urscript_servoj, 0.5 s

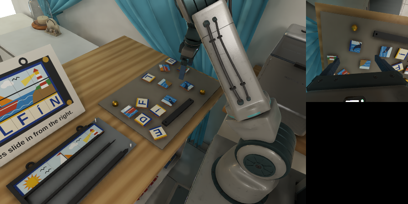R joints 5 41 -58 107 42 56 94, 388 -358 104, 0 0 -100, -7 100 0, 110. Torso joints 473. Camera 189 395 626, 29 -66 -70, -87 -48 9
servoj([0.0945, 0.7148, -1.0086, 1.8662, 0.7296, 0.9798, 1.6388])
rq_move(0)
set_torso([0.473])

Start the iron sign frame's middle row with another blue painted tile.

servoj([0.1388, 0.7984, -0.9895, 1.9237, 0.8563, 0.9120, 1.7797])
rq_move(112)
